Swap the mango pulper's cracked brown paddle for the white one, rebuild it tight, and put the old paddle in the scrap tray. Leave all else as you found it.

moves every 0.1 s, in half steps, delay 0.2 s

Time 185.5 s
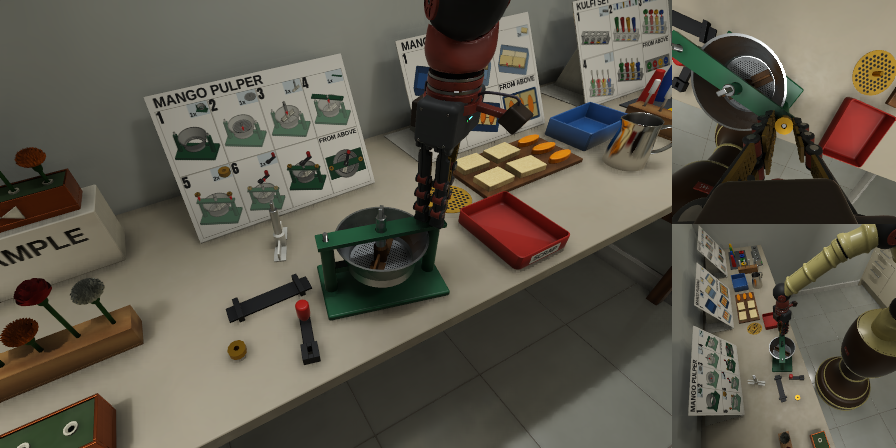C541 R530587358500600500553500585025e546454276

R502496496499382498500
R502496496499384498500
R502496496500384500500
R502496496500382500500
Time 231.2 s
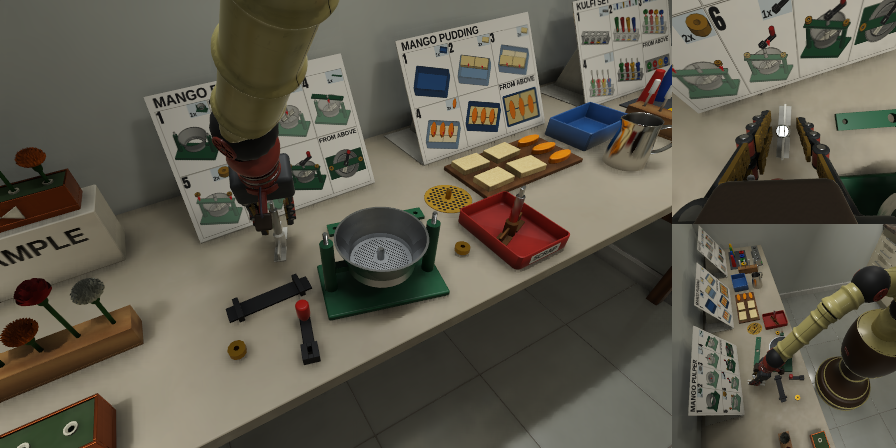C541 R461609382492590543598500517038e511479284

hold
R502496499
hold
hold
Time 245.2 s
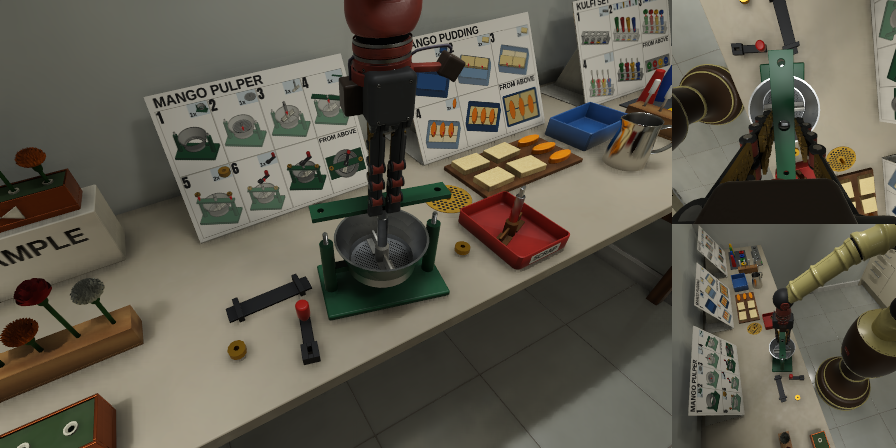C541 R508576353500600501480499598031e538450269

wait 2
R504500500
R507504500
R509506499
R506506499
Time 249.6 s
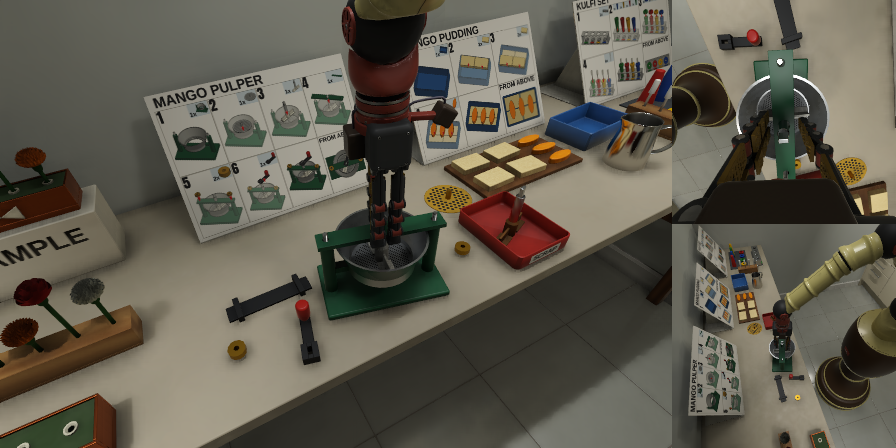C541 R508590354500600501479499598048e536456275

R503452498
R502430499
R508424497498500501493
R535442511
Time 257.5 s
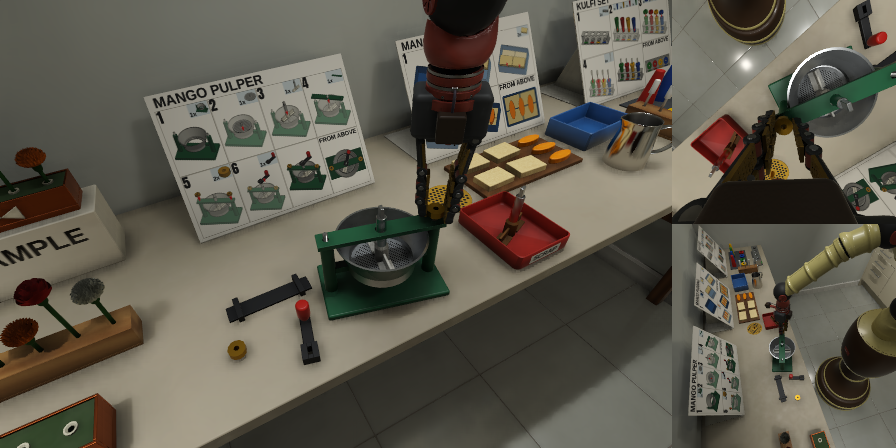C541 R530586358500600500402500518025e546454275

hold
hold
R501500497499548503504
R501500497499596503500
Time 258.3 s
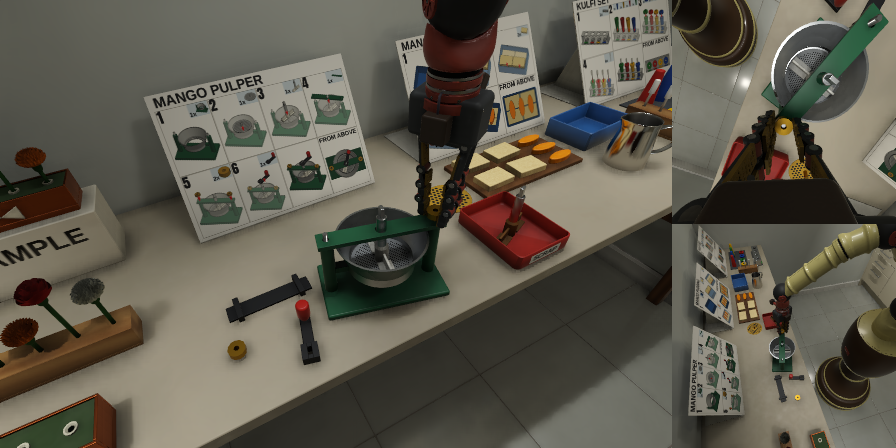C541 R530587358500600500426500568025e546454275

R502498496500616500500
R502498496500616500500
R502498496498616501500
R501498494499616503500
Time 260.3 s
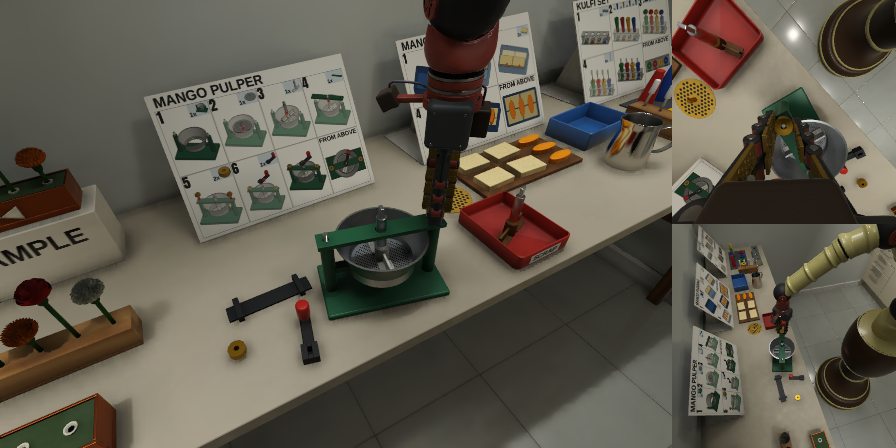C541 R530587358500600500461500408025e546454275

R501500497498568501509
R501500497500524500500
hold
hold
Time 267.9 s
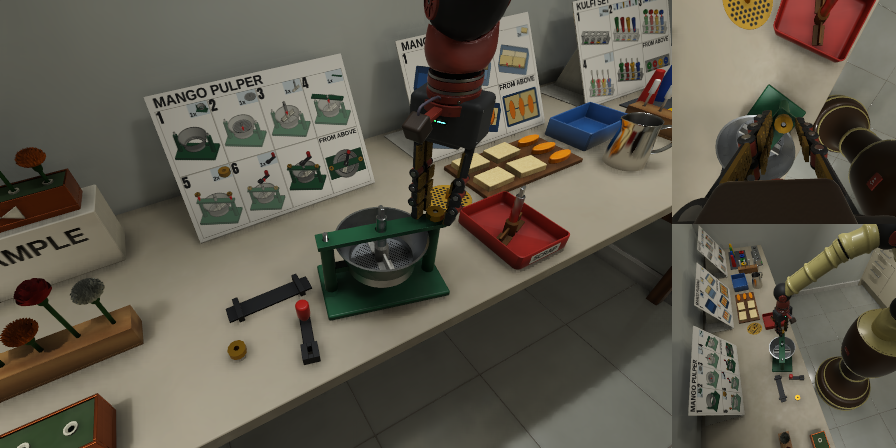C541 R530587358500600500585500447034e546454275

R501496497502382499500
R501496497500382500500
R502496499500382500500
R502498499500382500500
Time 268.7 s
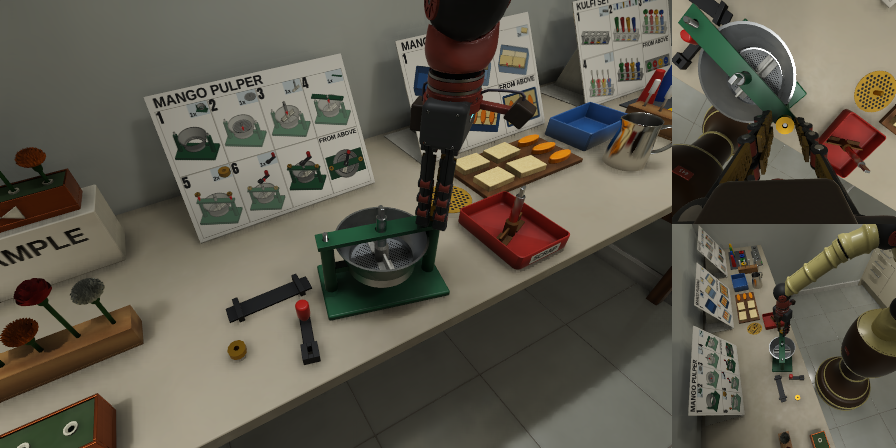C541 R530587358500600500535500594034e546454276

R501498497500390500488
R501498497500432500500
R502496499500476500500
hold
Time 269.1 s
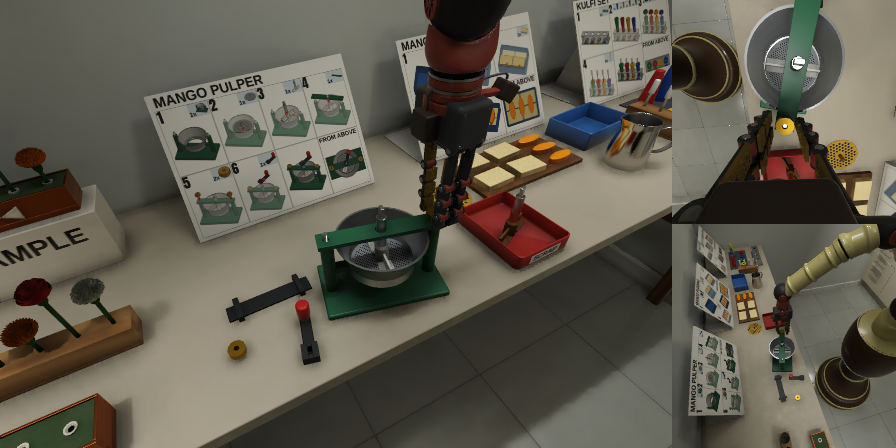C541 R530587358500600500451500587034e546454275

hold
hold
R502496496500508500494
R502496496500550500500
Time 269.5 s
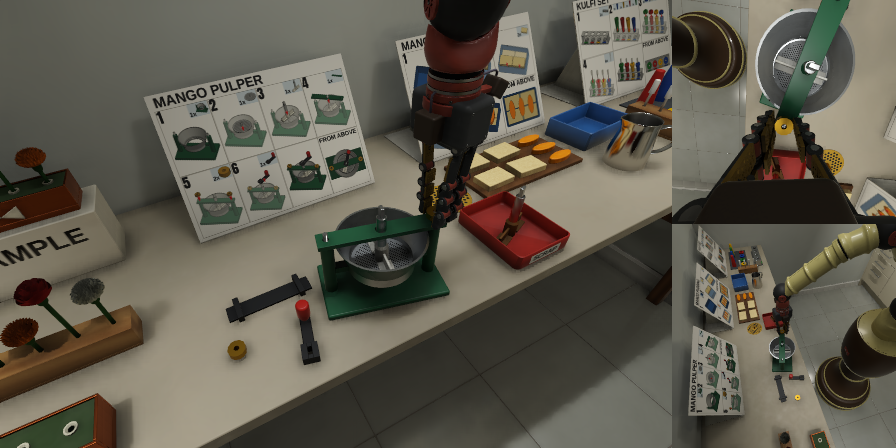C541 R530587358500600500442500581026e546454275

R502496496500596500500
R502496496500616500500
R502496496498618501500
R501496494498620501500
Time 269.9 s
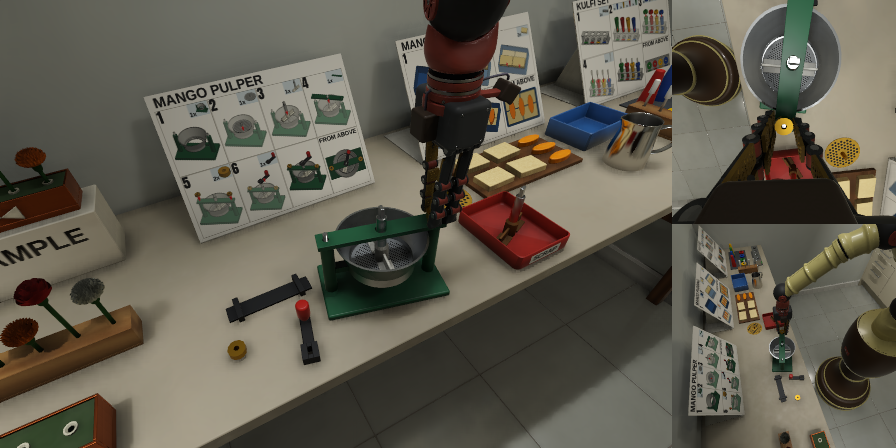C541 R530587358500600500474500597026e546454275

R500496496498620501500
R500496496500620500500
R500496496500620500500
R500496496499620503500
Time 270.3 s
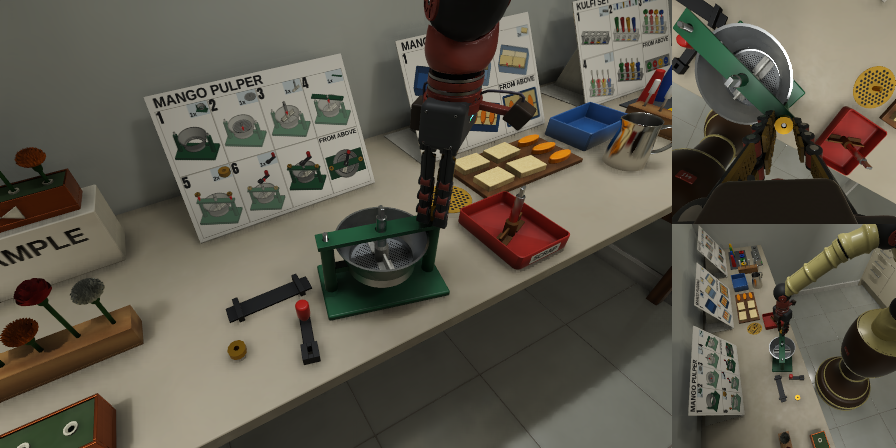C541 R530587358500600500558500581025e546454275

R501496497499620503500
R501496497499620503500
R501496497499620503500
R501496497501618502500
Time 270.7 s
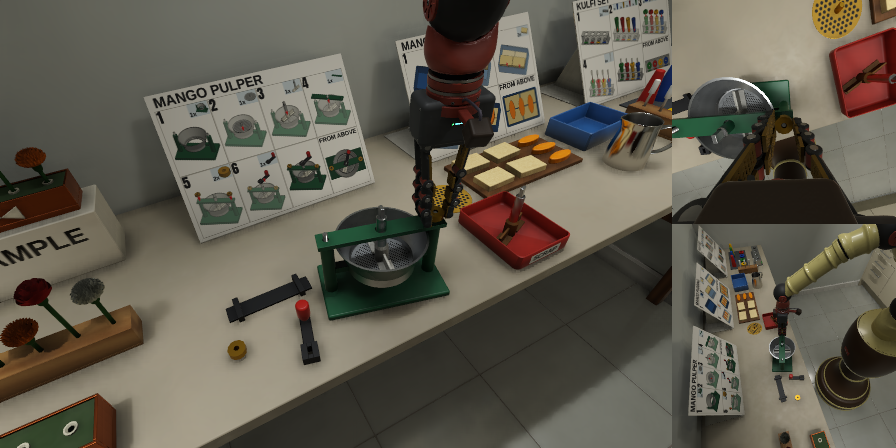C541 R530588358500600500600500506025e546454275

R501496497501618502500
R501496497501618502500
R502496496499618503500
R502496496501618502500
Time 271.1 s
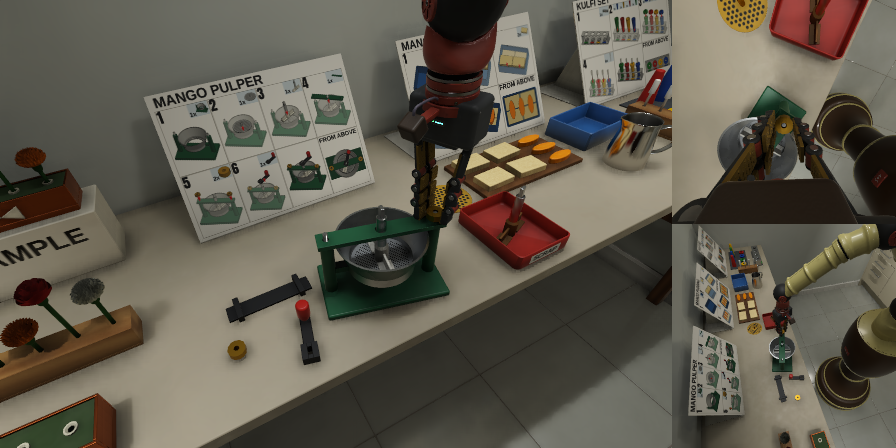C541 R530588358500600500567500426025e546454275

R502496496501618502500
R502496496500618500500
R501496494500618500500
R501496494500618500500
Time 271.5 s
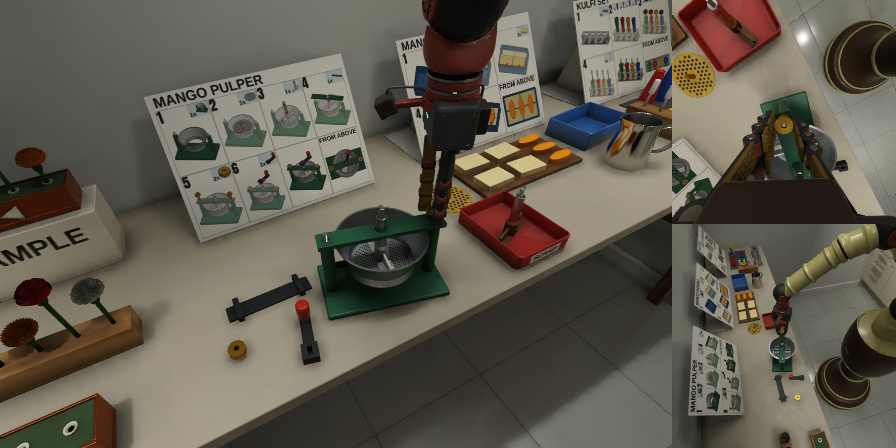C541 R530588358500600500485500401025e546454275

R501496494501612502515
R501496494501570502509
R501496494500524500500
Re495502519
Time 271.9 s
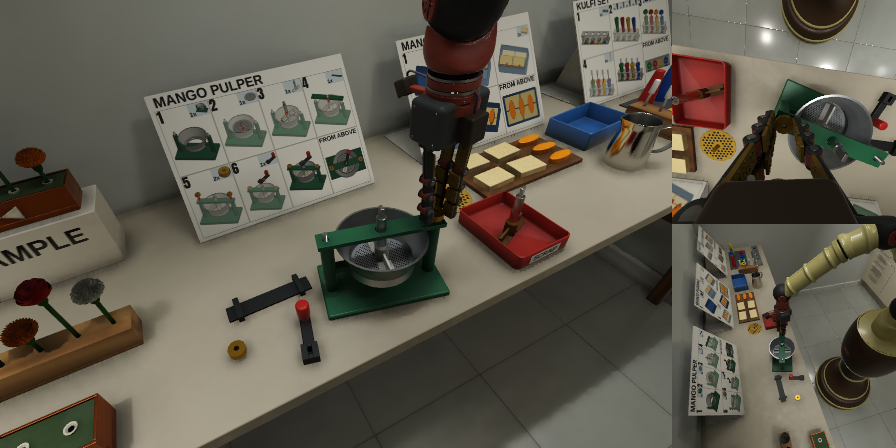C541 R530588358500600501415500448025e546454275

hold
hold
hold
hold
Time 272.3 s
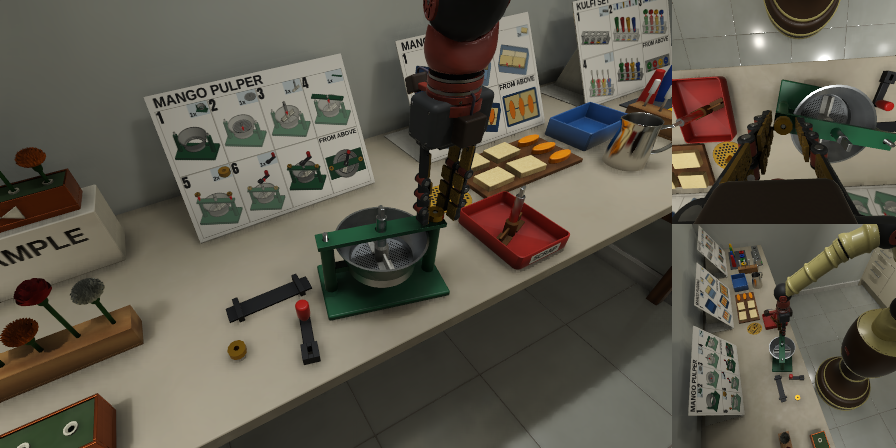C541 R530587358500600501409500457034e546454275

hold
hold
R501496497500452500500
R501496497500402500500
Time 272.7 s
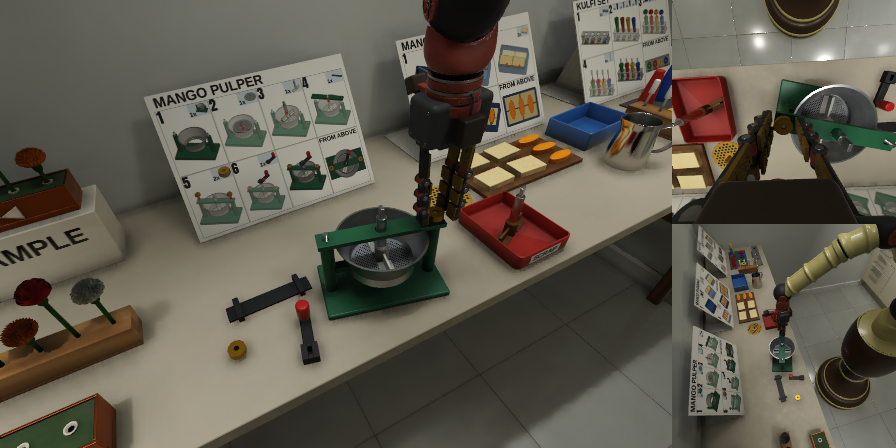C541 R530588358500600500410500457034e546454276

R501498497500384500500
R502498499500382500500
R502496499500382500500
R501496497500382500500
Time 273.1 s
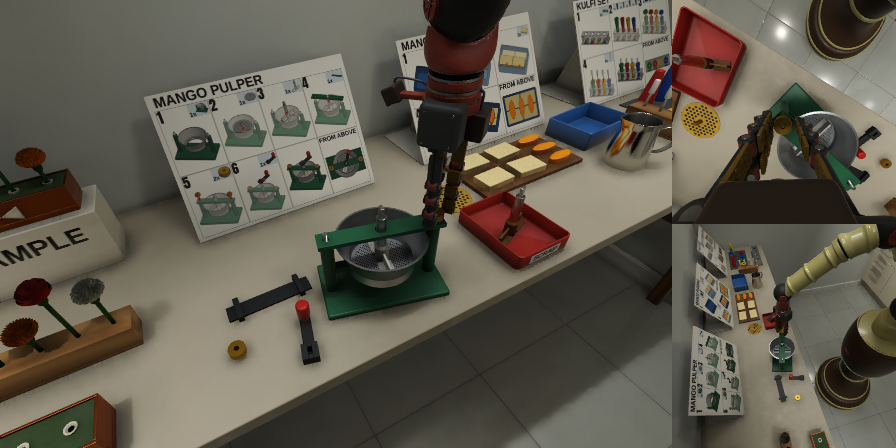C541 R530588358500600500457500410034e546454276

R501496497502382499500
R501498497502382499500
R501496497499382498500
R502498499499382498500
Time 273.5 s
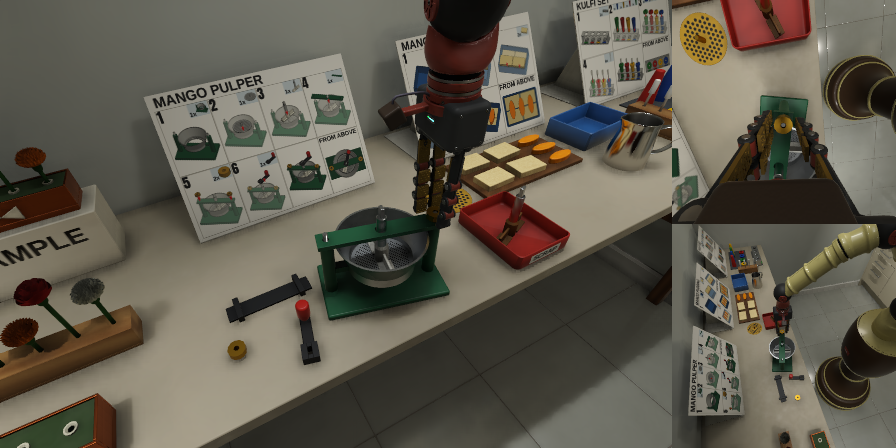C541 R530588358500600501543501410034e546454276

R502498499500382500500
R502498496500382500500
R501496497502382499500
R501496497502382499500
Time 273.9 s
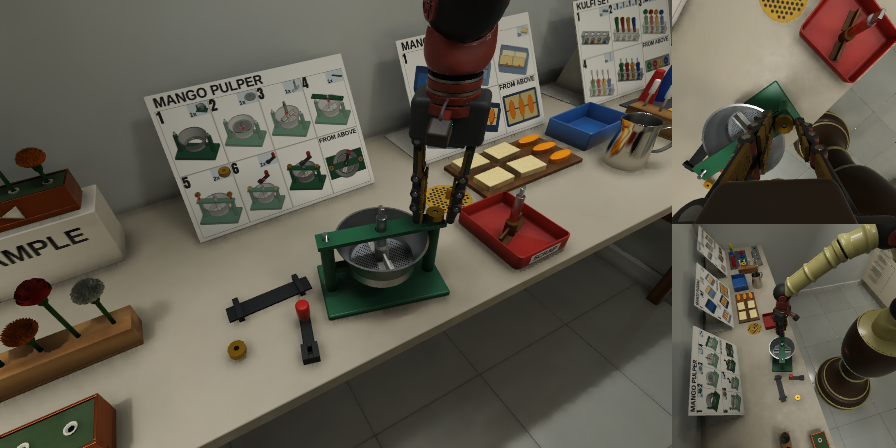C541 R530588358500600500597500477034e546454276

R502496499500382500500
R502496499499382498500
R502498499499382498500
R501498497500382500500
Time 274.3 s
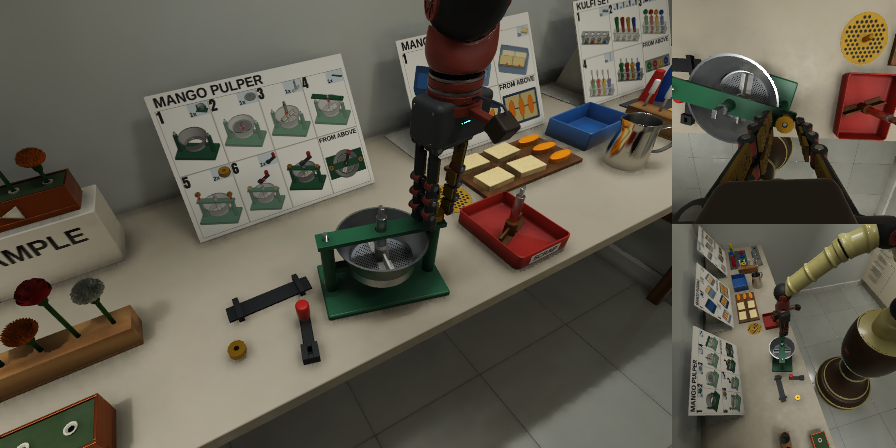C541 R530587358500600500579500561034e546454276

R501496497500382500500
R501496497502382499496
R501496497502382499500
R501498497500390500480
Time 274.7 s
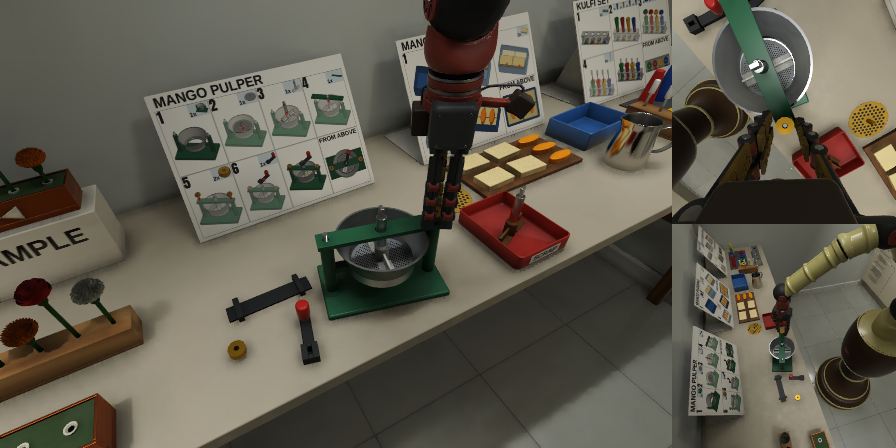C541 R530588358500600500503500600034e546454276

R500498500500430500500
R502498499
hold
hold
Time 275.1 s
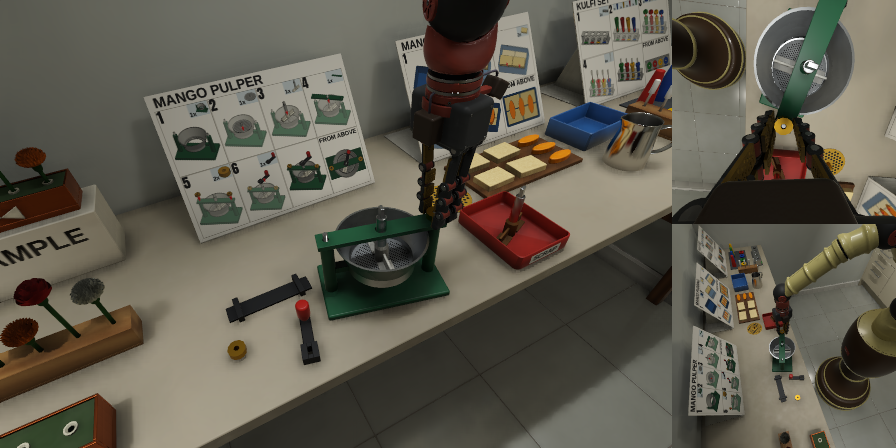C541 R530588358500600500442500581026e546454276

hold
hold
hold
R501496494500544500500
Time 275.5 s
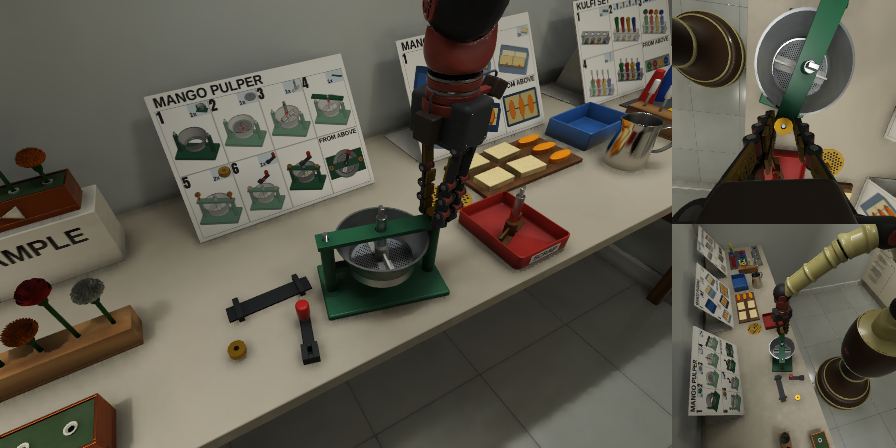C541 R530588358500600500442500581025e546454276

R501496494500588500500
R501496494498604501500
R501496494499606503500
R501496494499608503500
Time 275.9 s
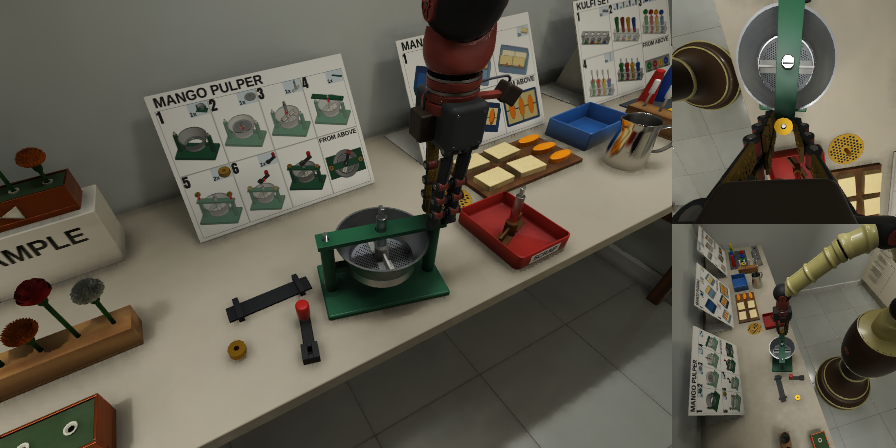C541 R530588358500600500479500598025e546454276

R501496494500608500500
R501496494500608500500
R500496493498606501500
R500496493498606501500
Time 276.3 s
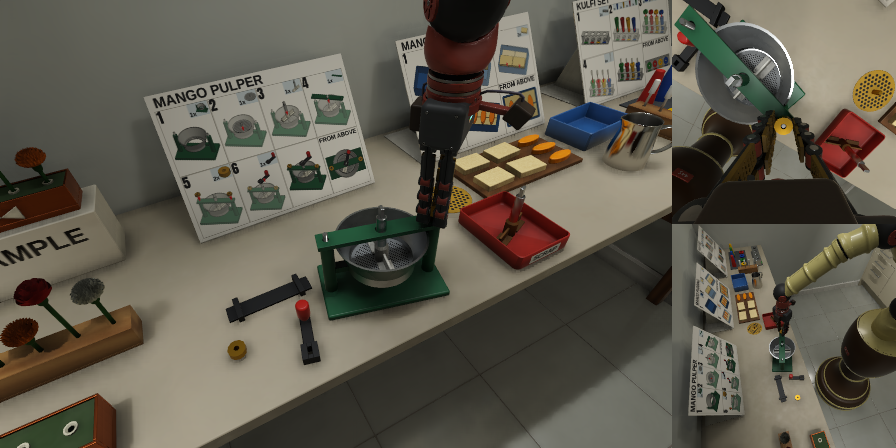C541 R530588358500600501555499584025e546454276

R500496493498608501500
R499496494498608501500
R499498494499606503500
R499498494499606503500
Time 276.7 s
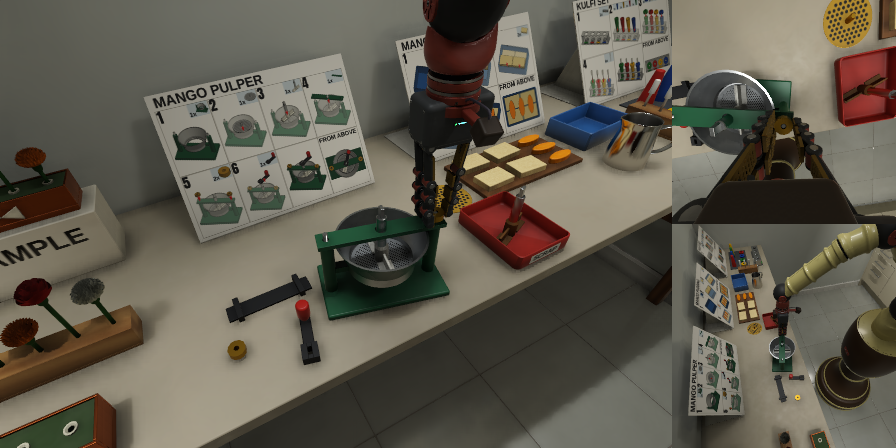C541 R530588358500600501598499520025e546454275

R500498496499608503500
R500498496499608503500
R500498496499608503500
R500498496499606503500
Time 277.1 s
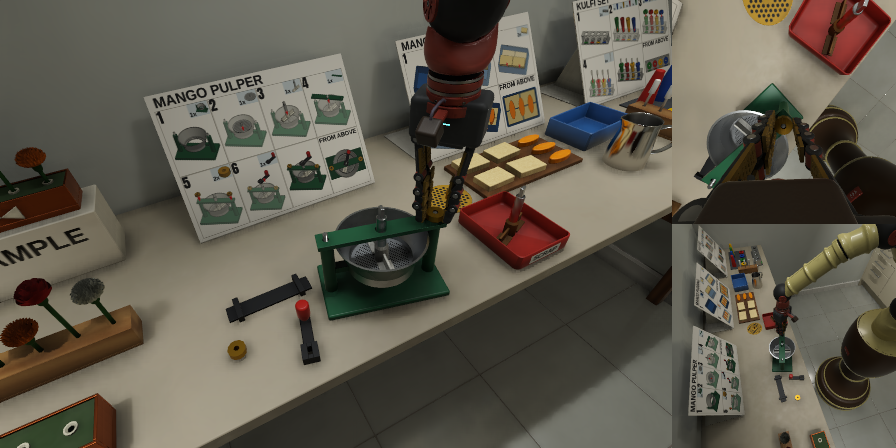C541 R530588358500600500583500445025e546454276

R500498496501602502500
R500498496501578502500
R500498496501552502500
R500498496500540500500
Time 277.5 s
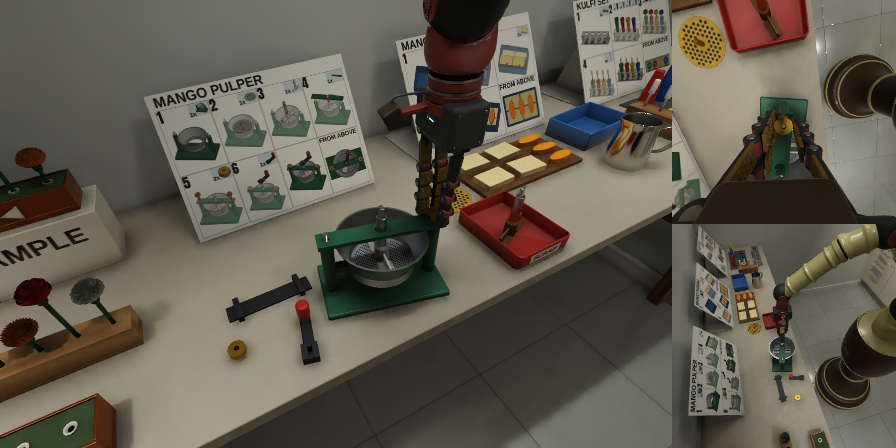C541 R530588358500600500524500403025e546454276

R501496497500536500500
R501496497500528500500
R501496497500518500500
R501496497500514500500
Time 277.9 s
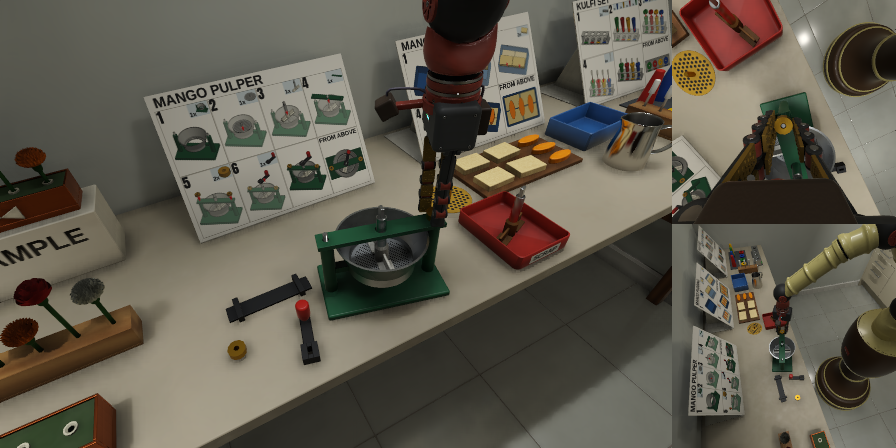C541 R530588358500600500496500400025e546454276

R502496496500514500500
R502496496500514500500
R502496496500514500500
R502496496500514500500
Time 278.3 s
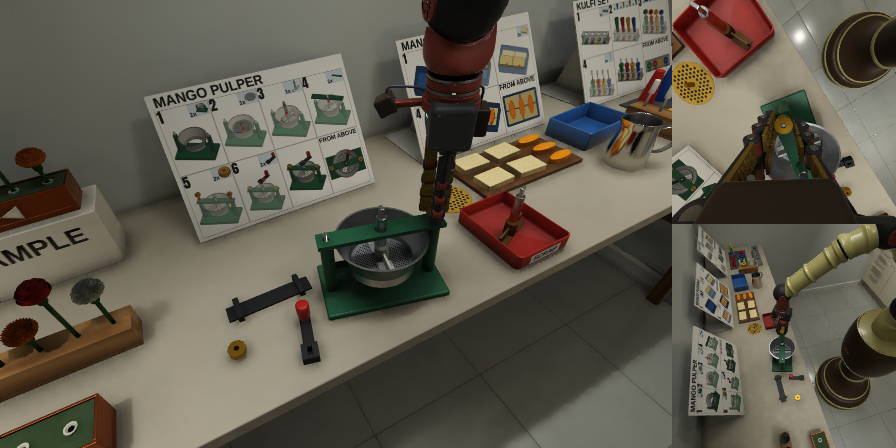C541 R530588358500600500486500401025e546454276

R502496496500514500500
R502496496500514500500
R501496497500500500500
hold
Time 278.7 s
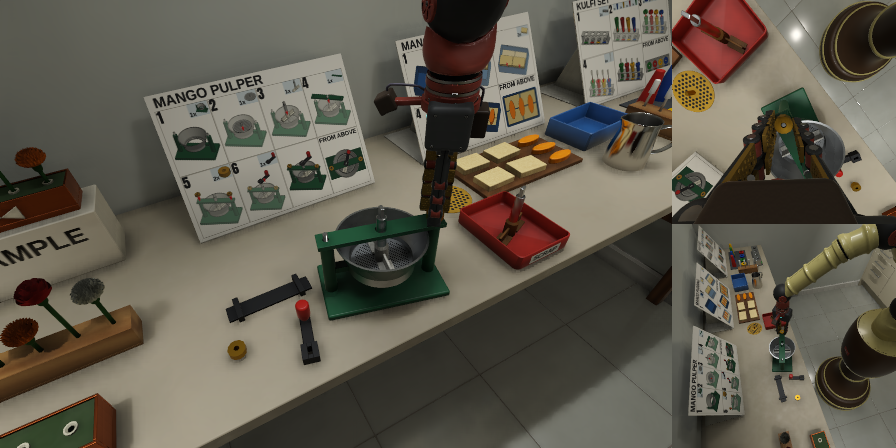C541 R529588358500600500477501403025e546454276

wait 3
R502496496500498500517
R502494496
hold
hold
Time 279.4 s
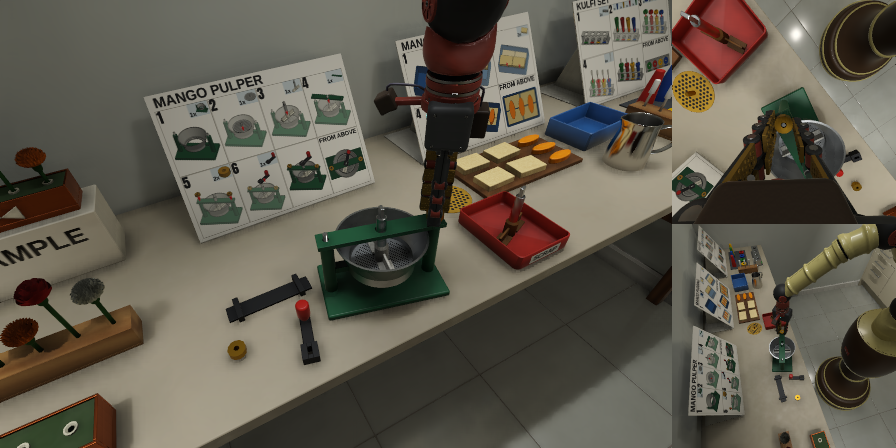C541 R529588358500600501478501403025e546454276

hold
hold
R500498500
hold
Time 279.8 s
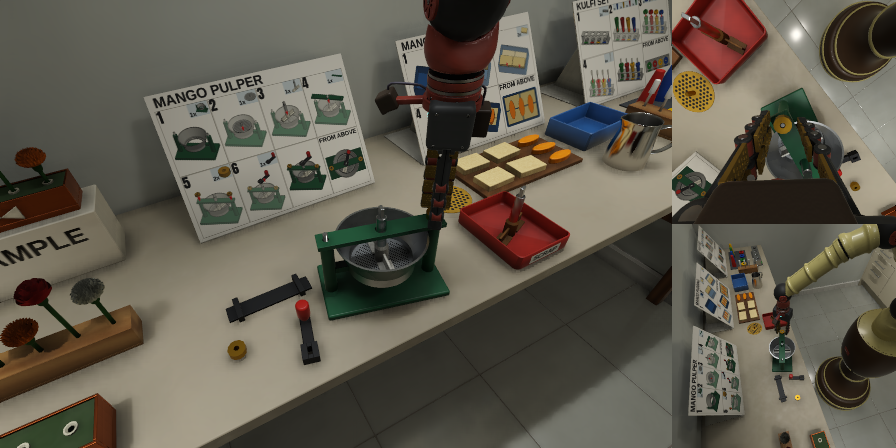C541 R530587358500600501478501402042e546454275

hold
hold
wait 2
R502498499
hold
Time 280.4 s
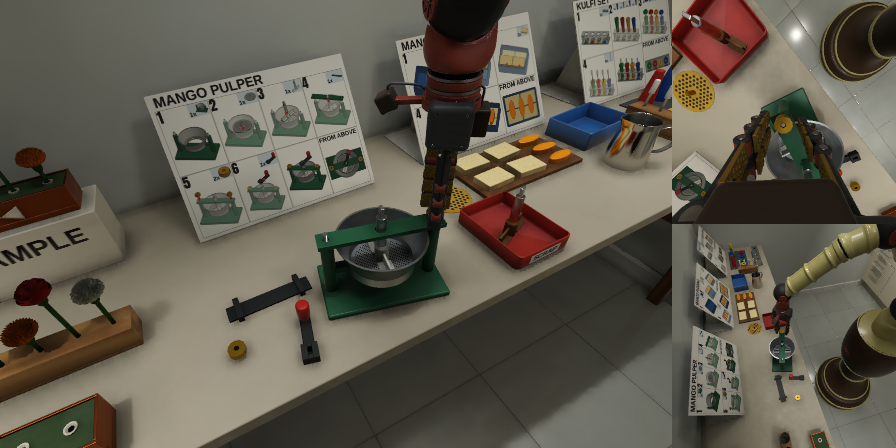C541 R530587358500600500478500402042e546454276

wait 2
R501474497
R498450497500496500500
R478436488500480500500
R455438476500462500500
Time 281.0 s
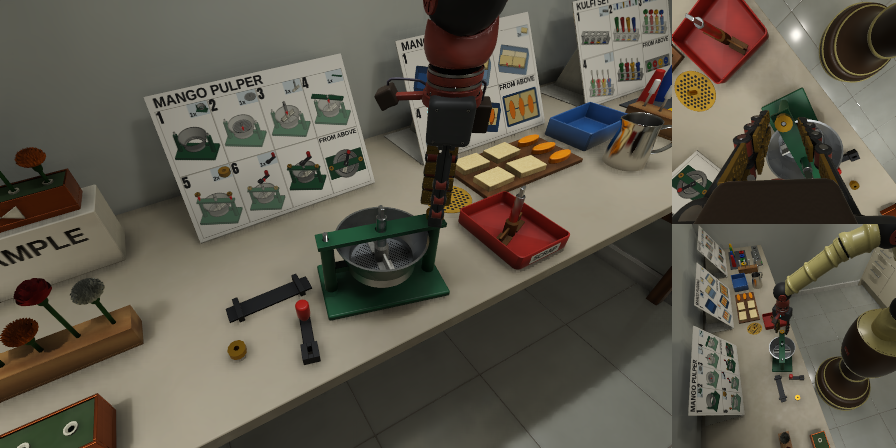C541 R530584358500600500479500402042e546453275

R431450465500442500500
R414464459500426500500
R404478456499418498500
R403486454499414498500
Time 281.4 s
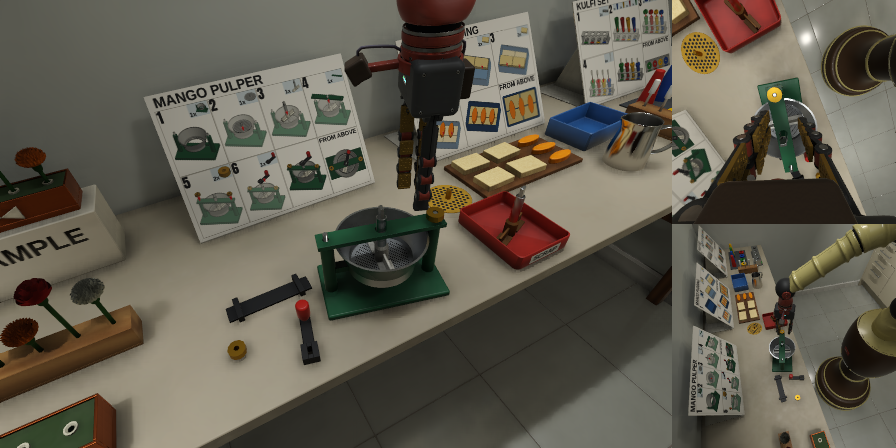C541 R518573353500600501513501401042e544448267

R405496453498412501500
R405502453498412501500
R406512455498412501500
R409524455498414501500
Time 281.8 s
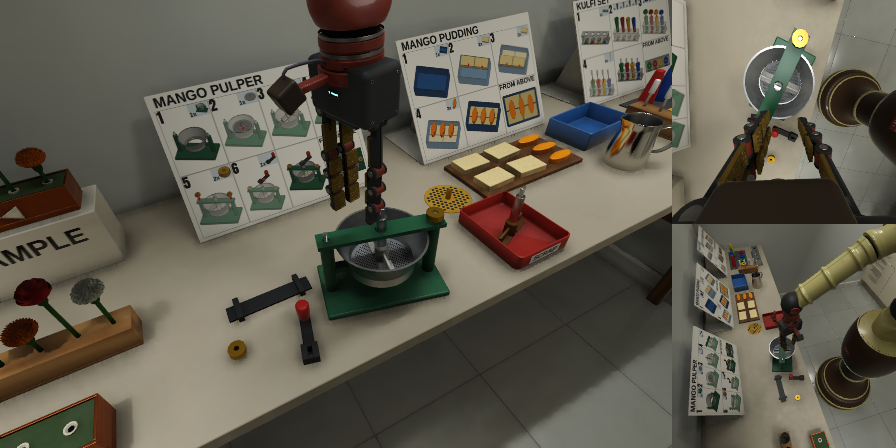C541 R497571343501600501570500429042e536446262

R415540458498416501500
R420554462499418503500
R427564465499422503500
R432572467501428502500
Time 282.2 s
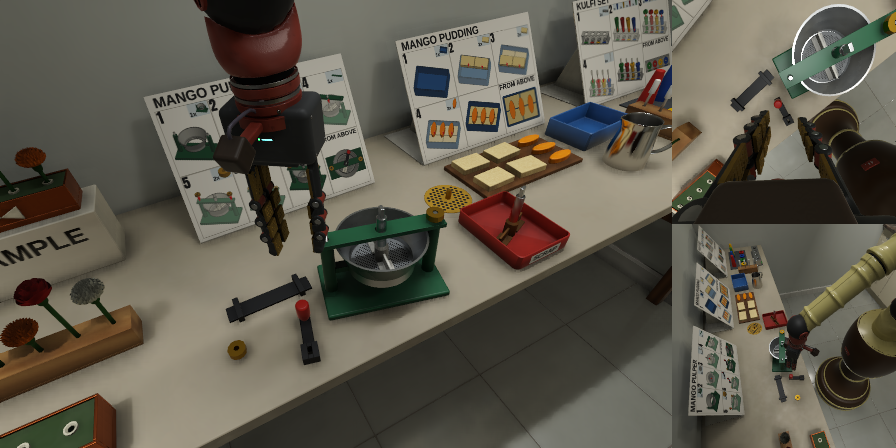C541 R477578333501600500599499485042e527449261

R438576468501432502500
R442580470499434503500
R445578473499436503500
R452572476501444502500
